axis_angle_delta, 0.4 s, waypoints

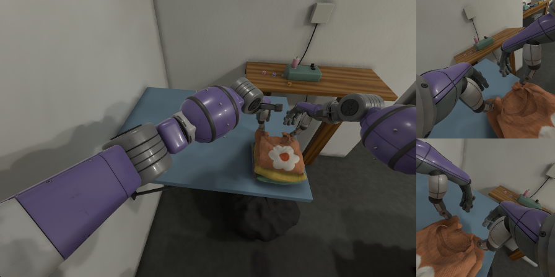R 650 -212 91, 1 27 -96, 97 24 8, 37, tips 15 21 124, 21 72 126, 4 73 126, -12 73 122. L 651 -120 98, 1 -27 -96, -96 26 -8, 37, tips 15 -21 124, 21 -73 125, 4 -73 126, -13 -73 122. Base. Head 8 48. Camera 151 11 545, 66 9 -74, 14 -99 0

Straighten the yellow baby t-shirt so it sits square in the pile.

right position: 2.6 0.0 0.1; rotation: 0.21 -0.98 0.01 5.8; gripper: 3.7; thumb: 0.0 0.0 0.0; index: 0.0 0.0 0.0; middle: 0.0 0.0 0.0; ring: 0.0 0.0 0.0
left position: 2.6 0.0 0.2; rotation: -0.28 -0.96 -0.02 5.4; gripper: 3.7; thumb: 0.0 0.0 0.0; index: 0.0 0.0 -0.1; middle: 0.0 -0.1 -0.1; ring: 0.0 0.0 0.0
base: 0.0 0.0 0.0
